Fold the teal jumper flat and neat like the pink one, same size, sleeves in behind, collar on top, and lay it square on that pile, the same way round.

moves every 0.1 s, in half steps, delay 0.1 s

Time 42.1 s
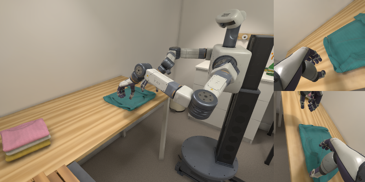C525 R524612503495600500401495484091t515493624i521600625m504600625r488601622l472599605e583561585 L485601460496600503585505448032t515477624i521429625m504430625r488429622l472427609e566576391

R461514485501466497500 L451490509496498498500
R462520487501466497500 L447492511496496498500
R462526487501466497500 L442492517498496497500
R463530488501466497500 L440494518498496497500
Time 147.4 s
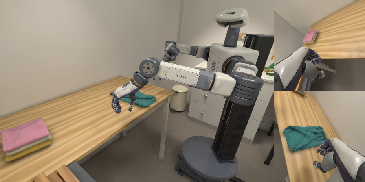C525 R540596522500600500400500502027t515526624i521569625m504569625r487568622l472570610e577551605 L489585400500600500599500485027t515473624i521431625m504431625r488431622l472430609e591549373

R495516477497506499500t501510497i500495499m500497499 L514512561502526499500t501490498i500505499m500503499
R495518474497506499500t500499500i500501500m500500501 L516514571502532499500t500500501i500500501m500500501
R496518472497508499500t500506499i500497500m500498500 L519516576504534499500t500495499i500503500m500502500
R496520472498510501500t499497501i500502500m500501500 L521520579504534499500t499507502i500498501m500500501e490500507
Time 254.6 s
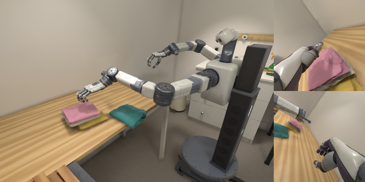C525 R532579548454588486416452473027t515526624i521567625m504568626r488568622l473570609e642550610 L428606446467593482579537549000t565405580i523419605m505416611r487422606l468431591e536582426

L447506453505508504500
L445508453507508503500
L445512453507508503500
L441520455502506503500
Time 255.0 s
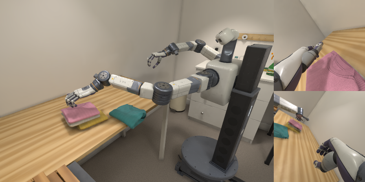C525 R532579548454588486416452473027t515526624i521567625m504568626r488568622l473570609e642550610 L416608436465593488581536546000t565405580i523419605m505416611r487422606l468431591e533582430

Re499500498 L442526457501506502500e470494556
L455532468
L467532476499502503500
L482538488
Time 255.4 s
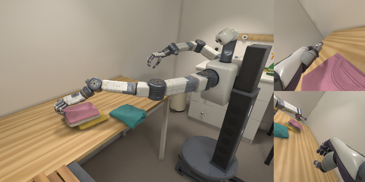C525 R532579548454588486416452473027t515526624i521567625m504568626r488568622l473570609e642550609 L406614429464593490582536544000t565405580i523419605m505416611r487422606l468431591e527582441

L491534494
L496520498
hold
L502500499
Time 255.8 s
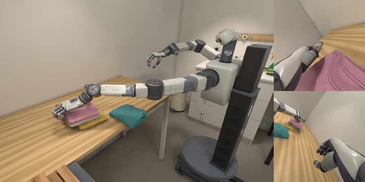C525 R532579548454588486416452473027t515526624i521567625m504568626r488568622l473570609e642550609 L405619428464593490582537543000t565405580i523419605m505416611r487422606l468431591e526583444

hold
hold
L500502500
L500506500
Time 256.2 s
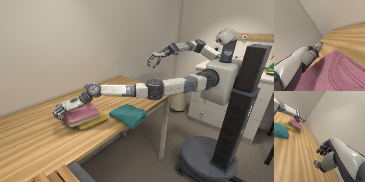C525 R532579548454588486416452473027t515526624i521567625m504568626r488568622l473570609e642550609 L405619428464593490582537543000t565405580i523419605m505416611r487422606l468431591e526583443

L500508500
L500510500
L500512500
L500512500
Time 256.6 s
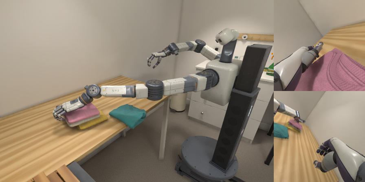C525 R532579548454588486416452473027t515526624i521567625m504568626r488568622l473570609e642550609 L405621428464593490582537543000t565405580i523419605m505416611r487422606l468431591e526584444

L500512500
L500512500
L500510500
L500510500
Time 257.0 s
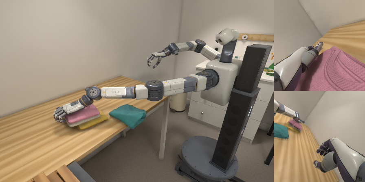C525 R532579548454588486416452473027t515526624i521567625m504568626r488568622l473570609e642550609 L405624428464593490582537543000t565405580i523419605m505416611r487422606l468431591e526585444

L500512500
L500508500
hold
hold
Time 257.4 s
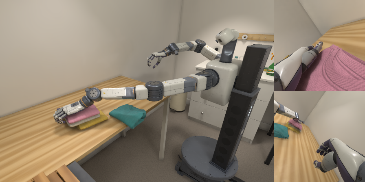C525 R532579548454588486416452473027t515526624i521567625m504568626r488568622l473570609e642550609 L405625428464593490582537544000t565404579i523419605m505416611r487422606l468431591e526585444

L501500502502500499500
L505498504505498497500
L507496507508496497500t499500501
L508496509508494497500
L508498512505490497500
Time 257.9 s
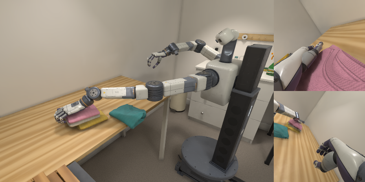C525 R532579548454588486416452473027t515526624i521567625m504568626r488568622l473570609e642550609 L406625429465593493582534547000t564404580i523419605m505416611r487422606l468431591e526585442

L509500513503488498500
L510500515502490499500t501500499
L511498512
L511498512500496500500
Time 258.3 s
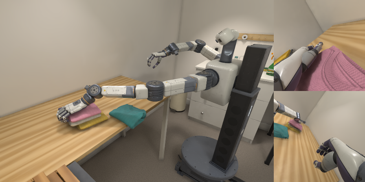C525 R532579548455588486416452473027t515526624i521567625m504568626r488568622l473570609e642550609 L408625431467594493578532554000t564404580i523419605m505416611r487422606l468431591e527584441

L513500513500496500500l501501500
L513500513
L515500512500498500500
L514500510l500501500
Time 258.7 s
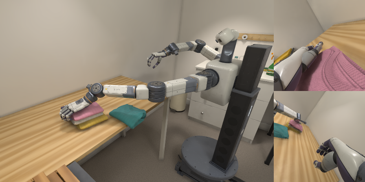C525 R532579548454588486416452473027t515526624i521567625m504568626r488568622l473570609e642550609 L411624434467594492577532555000t565404579i523419605m505416611r487422606l469431591e529584437

L514500510499498498500
L511500509
L507500507500498500500
L504500502
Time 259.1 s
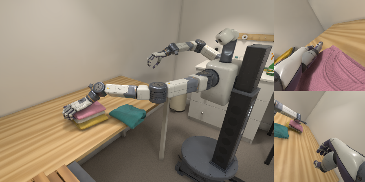C525 R532579548454588486416452473027t515526624i521567625m504568626r488568622l473570609e642550609 L414624436468594491577532556000t565404579i523419605m505416611r487422606l469432591e530584435

hold
hold
Ll499501500
L500498500
L498488501
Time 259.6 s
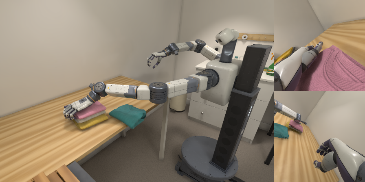C525 R532579548454588486416452473027t515526624i521567625m504568626r488568622l473570609e642550609 L414624436468594491576532556000t565404579i523419605m505416611r487422606l468432591e530584435

L496474501
L495454503498502497500
L496442508495504496500l501499500
L497452514495504496500
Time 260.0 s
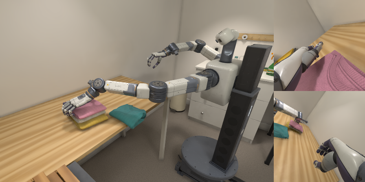C525 R532579548454588486416452473027t515526624i521567625m504568626r488568622l473570609e642550609 L413615437469595490578531555000t565404579i523419605m505416611r487422606l468432591e529582437

L497472521495504496500
L495488539496504498500
L493498555496504498500
L492502568497504495500e486492540
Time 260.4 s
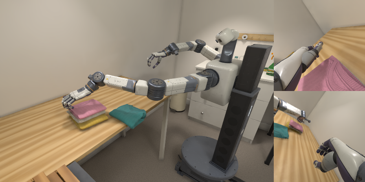C525 R532579548454588486416452473027t515526624i521567625m504568626r488568622l473570609e642550609 L412612445471595488580531551000t565404579i523419605m505416611r487422606l469431591e527581442

L493500577497504495500e483490547
L493500584496504498500e483494550
L492502582496506498500e483494554
L491502578498506497500e484498556
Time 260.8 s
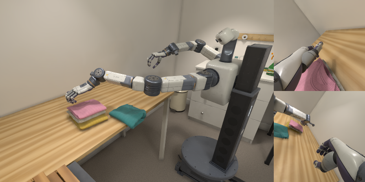C525 R532579548455588486416452473027t515526624i521567625m504568626r488568622l473570609e642550609 L411612462473595487583530548000t565404579i523419605m505416611r487422606l469431591e523579452

L494504574498504497500e489498555
L493516569499504498500
L493528562500506500500
L493540540
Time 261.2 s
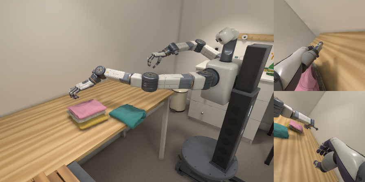C525 R532579548454588486416452473027t515526624i521567625m504568626r488568622l473570609e642549610 L409615477474596487585529544000t565404579i523419605m505416611r487422606l469431591e521580464

L497544517
L499540503500500500500
L501534502
L501520502
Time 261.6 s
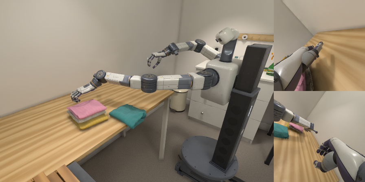C525 R532579548454588486416452473027t515526624i521567625m504568626r488568622l473570609e642550610 L409624479474596487585529544000t565404579i523419605m505416611r487422606l469431591e520584466

hold
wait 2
L499504498
L499508498
L502510499
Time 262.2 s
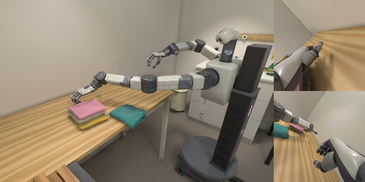C525 R532579548454588486416452473027t515526624i521567625m504568626r488568622l473570609e642550610 L409625479474596487585529544000t565404579i523419605m505416611r487422606l469431591e520584466

L503510498
L502510496
L502510496
L504510495498502501500
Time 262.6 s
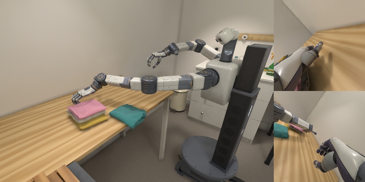C525 R532579548454588486416452473027t515526624i521567625m504568626r488568622l473570609e642550610 L409627479474596487585529544000t565404579i523419605m505416611r487422606l469431591e521585464

L506508494
L506506491
L508502490l499501500
L508502490
